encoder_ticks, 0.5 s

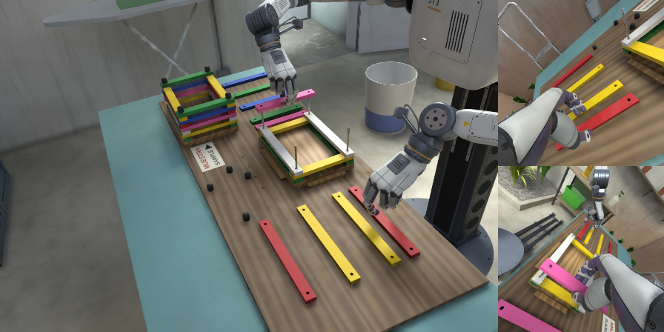R joints 73 65 -73 110 109 -66 -48, 470 -217 148, 4 0 -100, 7 100 0, 19, tips 16 30 124, 24 64 125, 6 64 125, -10 42 56, -22 42 51. L joints 78 61 -99 130 37 -66 76, 472 199 65, 0 0 -100, -99 10 0, 35, tips 15 -22 124, 23 -72 125, 6 -72 125, -10 -40 66, -21 -40 59. Torso joints 666. Base. Camera 999 694 756, -31 -72 -63, -88 46 -10
2878,2791,1216,3297,3286,1301,1502,19,16,30,124,24,64,125,6,64,125,-10,42,56,-22,42,51,2936,2744,927,3521,2466,1296,2911,35,15,-22,124,23,-72,125,6,-72,125,-10,-40,66,-21,-40,59,666,0,0,2048

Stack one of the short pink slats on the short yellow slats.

2801,2781,1192,3278,3243,1370,1457,4,16,44,120,23,57,123,6,56,122,-10,42,56,-21,42,51,2935,2745,927,3522,2466,1296,2911,35,15,-22,124,23,-72,125,6,-72,125,-10,-40,65,-21,-39,59,666,0,0,2048
